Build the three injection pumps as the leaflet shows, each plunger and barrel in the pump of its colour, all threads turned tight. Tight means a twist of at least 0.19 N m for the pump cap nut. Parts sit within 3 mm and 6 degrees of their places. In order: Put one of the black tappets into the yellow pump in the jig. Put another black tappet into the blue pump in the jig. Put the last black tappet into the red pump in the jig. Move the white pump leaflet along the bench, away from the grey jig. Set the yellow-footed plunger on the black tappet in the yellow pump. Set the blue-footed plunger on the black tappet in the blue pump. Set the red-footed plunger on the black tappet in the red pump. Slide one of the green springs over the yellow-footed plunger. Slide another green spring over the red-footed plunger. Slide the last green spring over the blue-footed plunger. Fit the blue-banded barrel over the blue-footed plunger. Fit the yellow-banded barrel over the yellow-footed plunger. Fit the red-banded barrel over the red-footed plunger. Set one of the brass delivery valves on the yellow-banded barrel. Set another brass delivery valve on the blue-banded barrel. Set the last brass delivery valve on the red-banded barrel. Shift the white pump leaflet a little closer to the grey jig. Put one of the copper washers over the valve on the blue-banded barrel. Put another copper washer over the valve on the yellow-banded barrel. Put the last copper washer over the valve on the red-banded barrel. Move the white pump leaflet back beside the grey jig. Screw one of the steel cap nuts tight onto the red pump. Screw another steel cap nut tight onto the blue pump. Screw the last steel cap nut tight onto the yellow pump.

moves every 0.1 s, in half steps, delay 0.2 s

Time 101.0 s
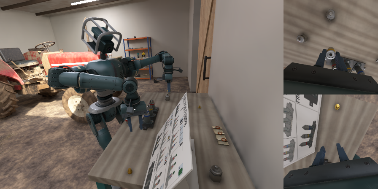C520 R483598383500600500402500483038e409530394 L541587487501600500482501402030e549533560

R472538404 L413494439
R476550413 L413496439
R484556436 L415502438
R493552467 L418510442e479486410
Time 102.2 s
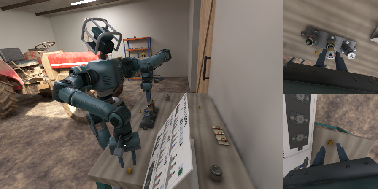C520 R475614355500600500402500483038e413542393 L506592462501600500481500402030e545528525

hold
L502498501
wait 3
L498502501
L496506501
L496510499
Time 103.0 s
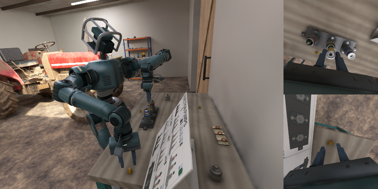C520 R475614355500600500402500483038e413542393 L506592462501600500481500402030e545529526

L496510499
L498510501
L501510502
L500510500
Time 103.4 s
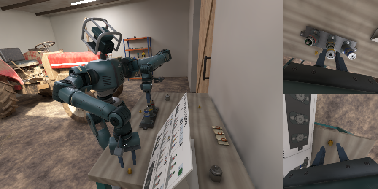C520 R475614355500600500402500483038e413542393 L505594462501600500482500402030e545529525

L500512500
L500512500
L500510500
L500510500
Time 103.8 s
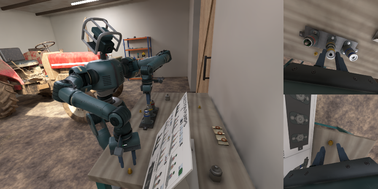C520 R475614355500600500402500483038e413542393 L506597462501600500481500402030e546531525

L498512501
L498512501501500502500
L498510501
L498510501
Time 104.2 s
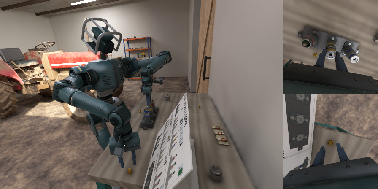C520 R475614355500600500402500483038e413542392 L506599462501600500481500402030e546532524

L498510501
hold
L498502501
hold
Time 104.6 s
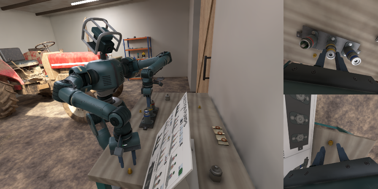C520 R475614355500600500402500483038e413542393 L506601462500600500482500402030e546533524

hold
L500500500
hold
hold
hold
L500500500500500500512
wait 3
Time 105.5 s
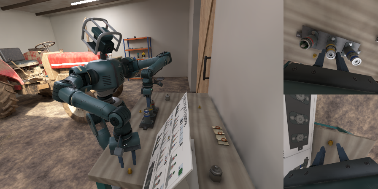C520 R475614355500600500402500483038e413542393 L506601462500600500481500402042e546533524

L500492500500500500510
L500476500
L486462495
L455460487
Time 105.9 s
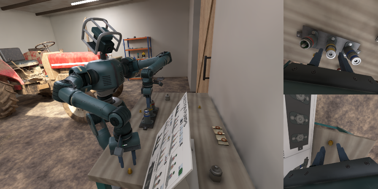C520 R475614355500600500402500483038e413542393 L505598462500600500482500402052e546532525

L425470477
L407488472
L400506469
L401522471e446498417
